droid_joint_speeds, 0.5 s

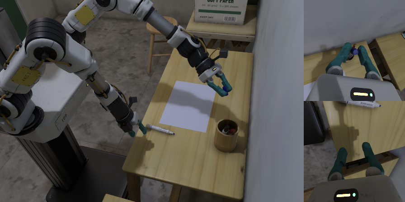R joints -11 39 19 130 -120 18 -142, 382 -13 847, 35 9 -93, 91 22 36, 36. L joints 2 43 3 85 -87 -23 -110, 682 94 1032, 73 -42 -54, -49 -87 2, 14. Torso joints 680. Camera 687 -556 1634, -27 65 -71, 95 30 -9

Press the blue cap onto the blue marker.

[-0.10, 0.07, 0.07, -0.15, 0.61, 0.13, 0.18, 0.50, 0.00, 0.00, 0.00, 0.00, 0.00, 0.00, 0.00, 1.00, 0.000]
